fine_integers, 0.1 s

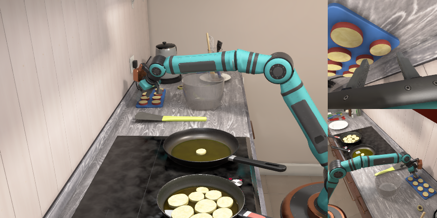R 777 -651 45, 25 -52 -81, 90 44 0, 60. Camera 1311 1169 717, -31 -88 -37, -93 35 -5
77693,-65135,4547,13705,21871,-4407,5961

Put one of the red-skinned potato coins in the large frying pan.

77617,-65099,4154,13720,21868,-4424,5961
